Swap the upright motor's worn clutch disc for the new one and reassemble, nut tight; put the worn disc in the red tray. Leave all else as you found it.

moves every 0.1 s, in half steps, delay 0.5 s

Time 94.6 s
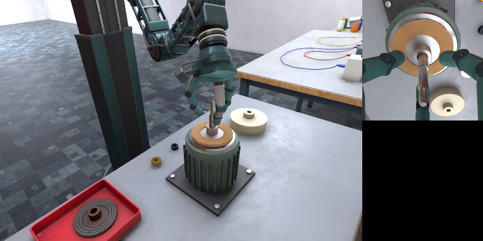C532 R517567370500600500485500599055t500463652i530518652m469518653e484544436

R541490561500484500500
R551508577500480500500
R554526585502478502500
R554536585502478502500
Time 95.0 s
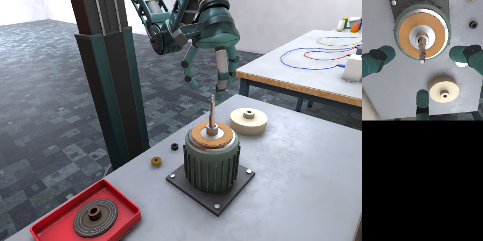C532 R517550371500600500485500599076t500453652i540523652m460523653e488537431

R553546583502478500500
R551552579500478498500
R549560576500480498500
R548564572500480500500
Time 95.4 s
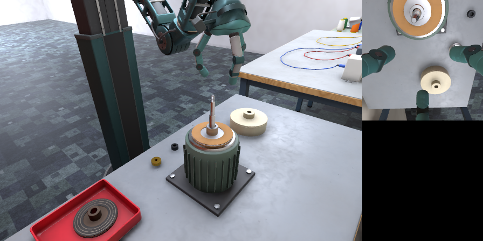C532 R525548382501600499475501597076t500453652i540523652m460523653e493538435

R546566570500480500500
R546568570500480500500
R546570570502480498500
R544570570502480498500
